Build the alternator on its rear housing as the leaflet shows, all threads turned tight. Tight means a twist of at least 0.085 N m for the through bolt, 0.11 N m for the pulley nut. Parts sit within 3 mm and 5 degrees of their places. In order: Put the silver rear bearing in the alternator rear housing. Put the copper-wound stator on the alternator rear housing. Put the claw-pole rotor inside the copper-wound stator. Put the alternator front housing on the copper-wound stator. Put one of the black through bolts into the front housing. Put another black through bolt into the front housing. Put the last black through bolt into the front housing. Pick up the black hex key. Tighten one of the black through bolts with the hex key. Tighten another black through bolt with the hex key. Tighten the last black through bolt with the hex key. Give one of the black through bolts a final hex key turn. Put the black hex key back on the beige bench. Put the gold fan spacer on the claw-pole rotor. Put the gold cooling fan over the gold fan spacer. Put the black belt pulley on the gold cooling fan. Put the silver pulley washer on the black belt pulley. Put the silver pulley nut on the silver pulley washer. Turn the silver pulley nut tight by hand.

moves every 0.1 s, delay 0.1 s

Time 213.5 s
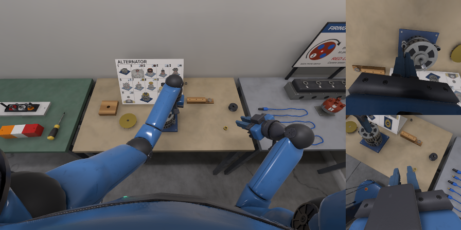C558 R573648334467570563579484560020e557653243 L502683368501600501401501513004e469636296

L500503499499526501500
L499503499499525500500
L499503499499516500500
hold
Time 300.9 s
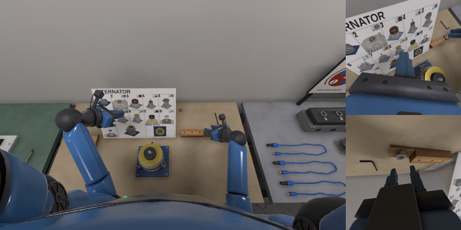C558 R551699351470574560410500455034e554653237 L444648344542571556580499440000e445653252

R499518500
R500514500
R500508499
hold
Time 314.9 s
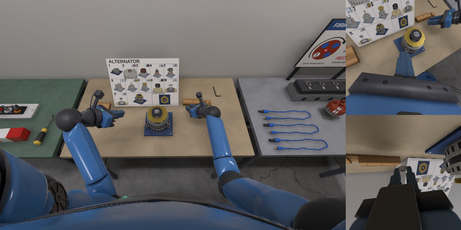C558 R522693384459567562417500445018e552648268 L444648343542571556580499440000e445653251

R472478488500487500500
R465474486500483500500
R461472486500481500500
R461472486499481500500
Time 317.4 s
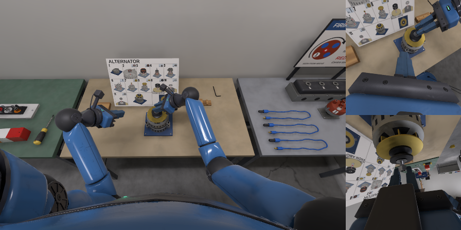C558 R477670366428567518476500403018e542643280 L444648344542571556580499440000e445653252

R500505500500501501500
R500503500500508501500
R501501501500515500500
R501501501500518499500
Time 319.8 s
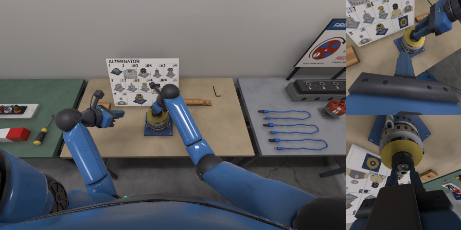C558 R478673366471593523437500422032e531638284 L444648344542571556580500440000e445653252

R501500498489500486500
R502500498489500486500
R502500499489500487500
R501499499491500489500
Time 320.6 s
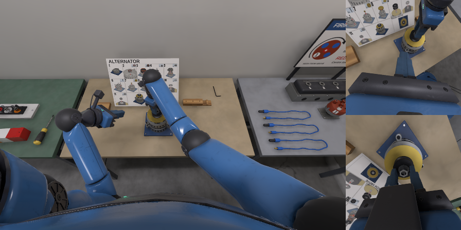C558 R479673365500600500458500409032e520623297 L444648344542571556580499440000e446653252

R500499500501448500500
R500500500500448500500
R500500500500448500500
R500500500500448500500
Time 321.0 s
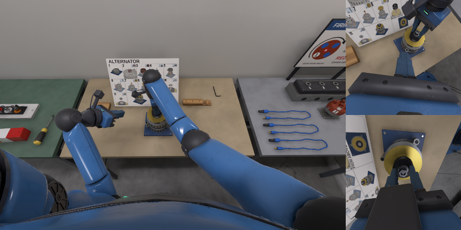C558 R478673365500600500545500411032e520623297 L444648344542571556580499440000e445653252

R500500500500448500500
R500499500500448500500
R500499500500448500500
R500500500500448500500
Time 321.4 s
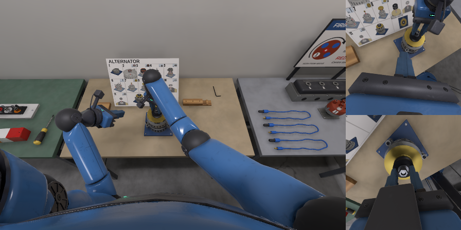C558 R478673365500600500592500461032e520623297 L444648344542571556580499440000e445653252

R500500500500448500500
R500500500500448500500
R500499500500448499500
R500499500501447499500
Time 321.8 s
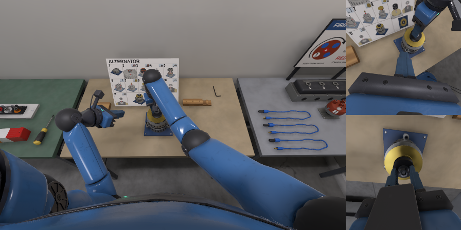C558 R478674365500600500592500539032e520623297 L444648344542571556580499440000e445653252

R500500499500448500500
R500500499500448500500
R500499500500448500500
R500500500500448500500
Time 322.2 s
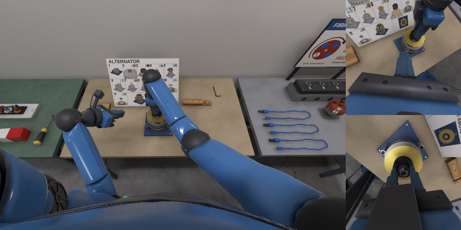C558 R478673365500600500525500597032e520623297 L444648344542571556580499440000e445653252

R500500500500451500500
R500500500500470500500
hold
R501499500500499500500
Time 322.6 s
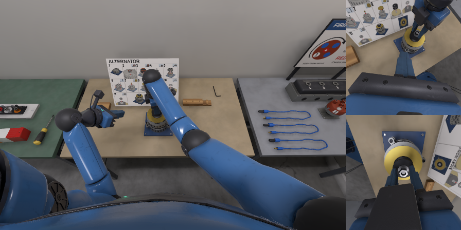C558 R478673365500600500479500598032e520623297 L444648344542571556580499440000e445653252

hold
R500500499500496500500
R500500499500478500500
R500500500500458500500
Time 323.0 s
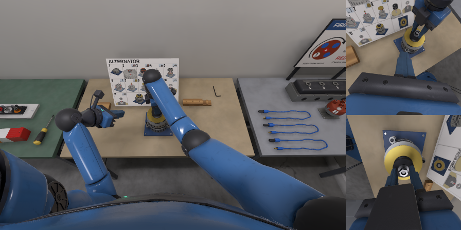C558 R479673365500600500465500594032e520623297 L444648344542571556580499440000e445653252

R500500500501450500500
R500499500501448500468
R500500500500448499500
R500500500500452499500
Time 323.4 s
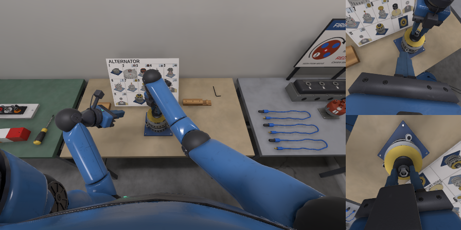C558 R479673366500600500409500541032e520623297 L444648344542571556580499440000e445653252

R500500499500470500500
R500499499500493500500
R500499500500521500500
R500500500500543501500
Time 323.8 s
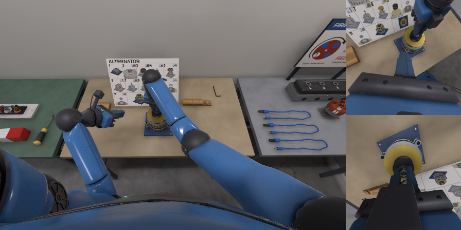C558 R479673365500600500402500522018e520623297 L444648344542571556580499440000e445653252

R500500499500552501500
R500500499500553500500
R500500500500553500500
R500500500500553501500
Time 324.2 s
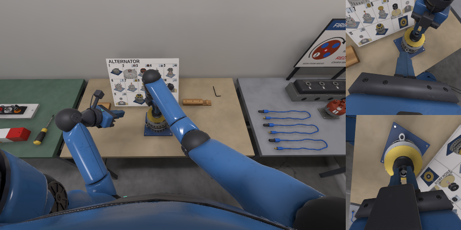C558 R478674365500600501446500584018e520623297 L444648344542571556580499440000e445653252

R500500500500553501500
R500500500500553500500
R500500500500553500500
R500500500500553501500
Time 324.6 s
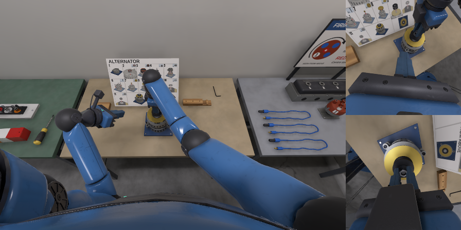C558 R478674366500600500525500597018e519623297 L444648344542571556580499440000e445653252

R500500500500553501500
R500500500500553500500
R500500500500553500500
R500500500500553500500
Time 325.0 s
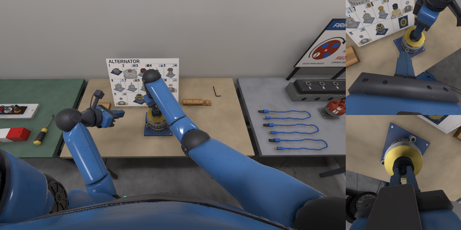C558 R478674366500600500588500548018e520623297 L444648344542571556580499440000e445653252

R500500500500553500500
R500500500500553500500
R500500500500553500500
R500500500500553500500
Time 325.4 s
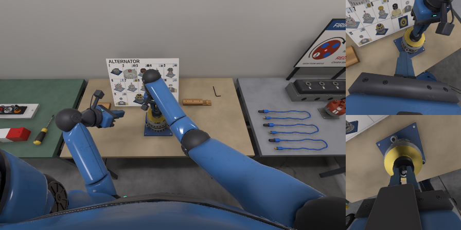C558 R478674366500600500595500469018e519623297 L444648344542571556580499440000e445653252

R500500500501553500500
R500500500501553500500
R500500500500553501500
R500500500500553501500
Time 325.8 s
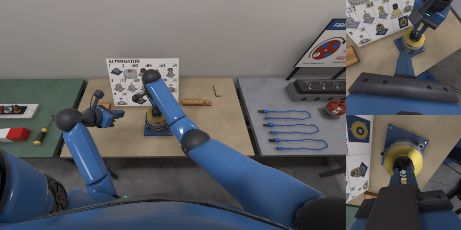C558 R478674366500600500542500409018e519623297 L444648344542571556580499440000e445653252

R500500500500553500500
R500500500500553500500
R500500500500553500500
R500500500500549500500
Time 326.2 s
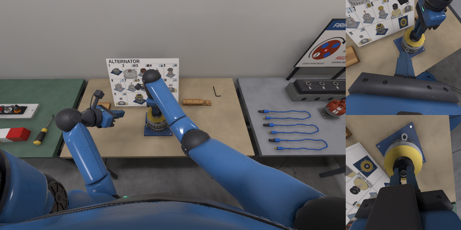C558 R478674366500600500462500407018e520623297 L444648344542571556580499440000e445653252

R500500500501530500500
R500499499501511500500
R500499500500502500500
hold
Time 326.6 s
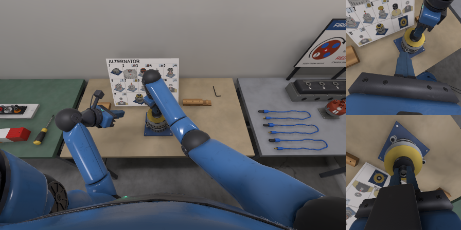C558 R478674365500600500431500428018e520623297 L444648344542571556580499440000e445653252

hold
hold
hold
R500499500500500500510
R500499500500500500509
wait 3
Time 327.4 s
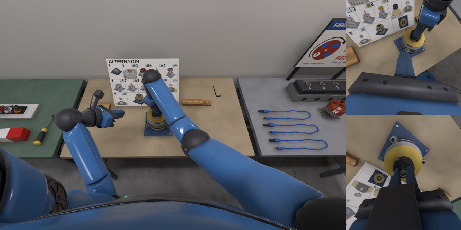C558 R478674366500600500431500428021e520623297 L444648344542571556580499440000e445653252

hold
R500500499500498500500
R500500499500496500500
R501500500500484500500
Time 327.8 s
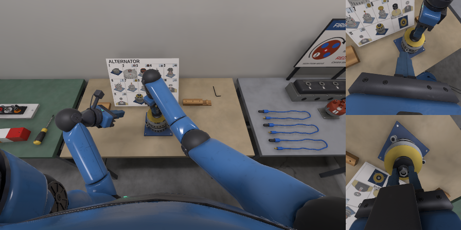C558 R478674365500600500432500426027e520623297 L444648344542571556580499440000e445653252

R501500500500465500500
R500500500500452500500
R500500499500449500500
R500500500500448500500
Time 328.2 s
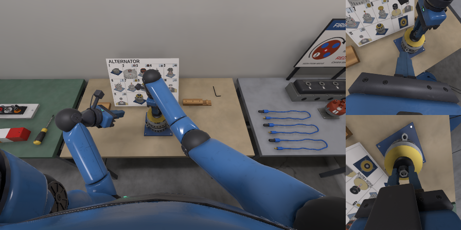C558 R479674365500600500492500400027e520623297 L444648344542571556580499440000e445653252

R500500500500448500500
R500499500500448500500
R500499499500448500500
R500500500500449500500
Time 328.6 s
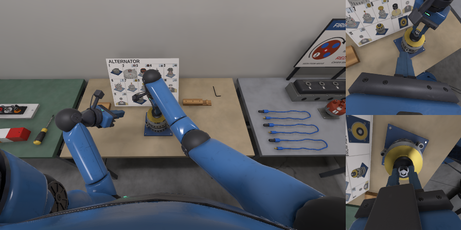C558 R479674366500600500558500419027e520623297 L444648344542571556580499440000e445653252

R500500500500449500500
R500499500500448500500
R500500500500448500500
R500500500500449500500
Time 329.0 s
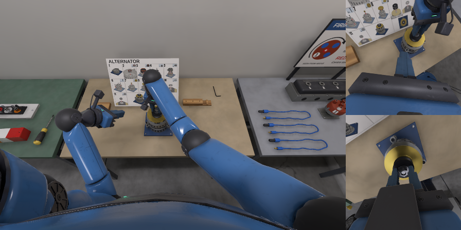C558 R478674366500600500600500495027e520623297 L444648344542571556580499440000e445653252

R500499500500449500500
R500499499501448500500
R500500499501448499500
R500500500500448499500
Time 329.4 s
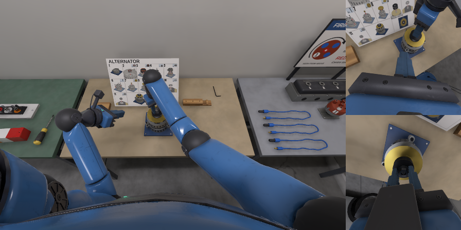C558 R478674365500600501580500560027e520623297 L444648344542571556580499440000e445653252

R500500500500448500500
R500500500500449500500
R500500500500449499500
R500499500500448500500
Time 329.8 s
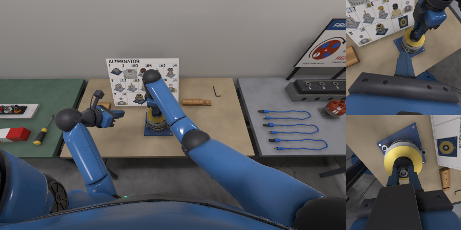C558 R478674366500600500503500600027e520623297 L444648344542571556580499440000e445653252

R500499499500448500500
R501500499500448500500
R500500500500448500500
R500500500500449500473
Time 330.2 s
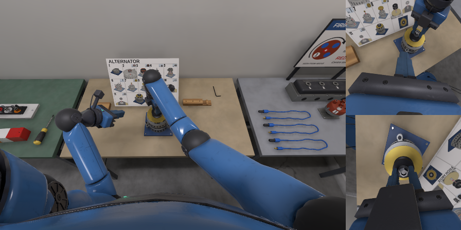C558 R479674365500600500438500578027e520623297 L444648344542571556580499440000e445653252

R500499500500449500500
R500500500501460500500
R500500500501481500500
R500500500500508500500
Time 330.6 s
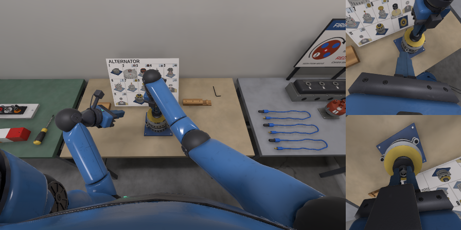C558 R478674366500600501403500524018e520623297 L444648344542571556580499440000e445653252

R500500500500533500500
R500500500500548500500
R500500500500552500500
R500500500500552500500
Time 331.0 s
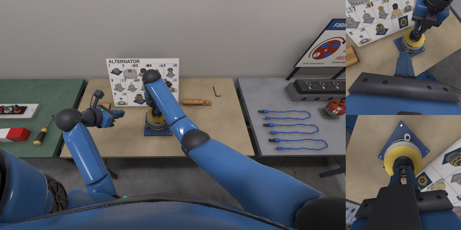C558 R478674366500600500429500570018e520623297 L444648344542571556580499440000e445653252

R500500500500552500500
R500500500500552501500
R500500500500552501500
R500500500500552500500
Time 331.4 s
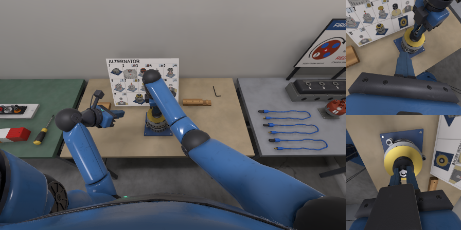C558 R478674366500600500501500600018e520623297 L444648344542571556580499440000e445653252

R500500500500553500500
R500500500500553500500
R500500500500552500500
R500500500500552501500
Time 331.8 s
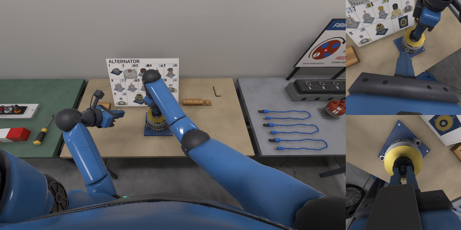C558 R478674366500600500573500568018e519623297 L444648344542571556580499440000e445653252

R500500500500552501500
R500500500500552500500
R500500500500552500500
R500500500500552500500
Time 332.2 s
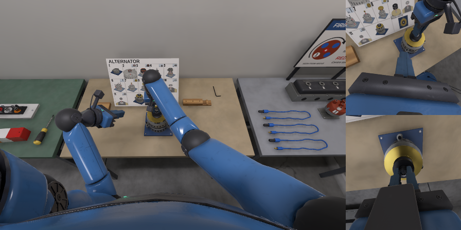C558 R478674366500600500599500485018e520623297 L444648344542571556580499440000e445653252

R500500500500552500500
R500500500500552501500
R500500500500553501500
R500500500500553500500
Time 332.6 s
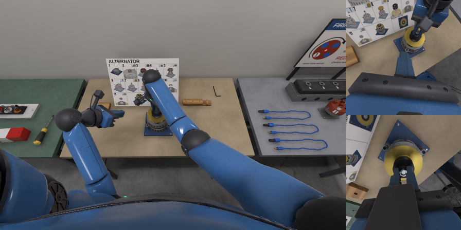C558 R478674366500600500566500425018e520623297 L444648344542571556580499440000e445653252

R500500500500552500500
R500500500501552500500
R500500500501552500500
R500500500500552500500
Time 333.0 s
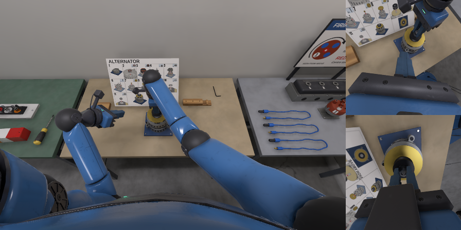C558 R478674366500600500491500400018e520623297 L444648344542571556580499440000e445653252

R500500500500552500500
R500500500501540500500
R500500500500519500500
R500500500500505500500
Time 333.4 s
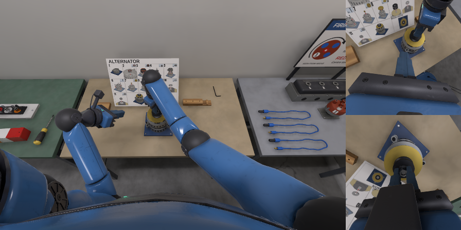C558 R478674366500600500431500427018e519623298 L444648344542571556580499440000e445653252

hold
hold
R500500500500500500510
R500500500500500500509
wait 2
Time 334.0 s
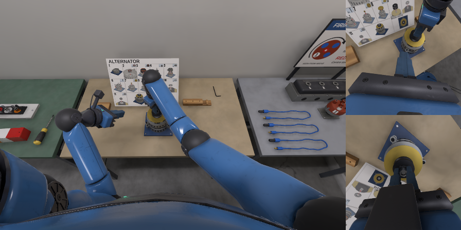C558 R478674366500600500431500428022e519623297 L444648344542571556580499440000e445653252

hold
hold
R500499499500498500500
R500499499500496500500
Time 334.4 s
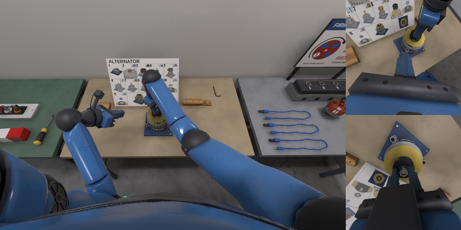C558 R478674366500600500431500427027e520623297 L444648344542571556580499440000e445653252

R500500500500484500500
R500500500500464500500
R500500500500452500500
R501500500500449500500
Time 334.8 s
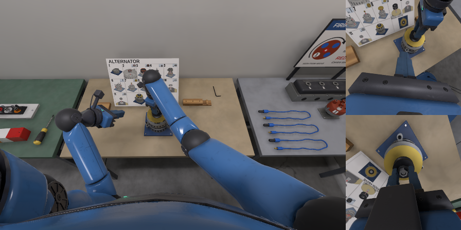C558 R478674365500600500464500407027e520623297 L444648344542571556580499440000e445653252

R501500500500449500500
R500499500500448500500
R500499500500448500500
R500499500500449500500
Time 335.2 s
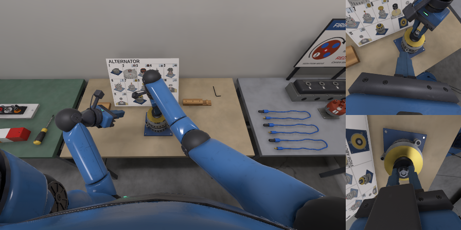C558 R478674366500600500541500409027e520623297 L444648344542571556580499440000e445653252

R500500500500449500500
R500500499500448500500
R500500499500448500500
R500500500500448500500
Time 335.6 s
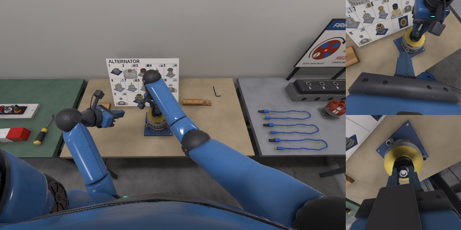C558 R478674365500600500597500475027e520623297 L444648344542571556580499440000e445653252

R500500500500448500500
R500499500500449500500
R500499500500449499500
R500499500500448499500
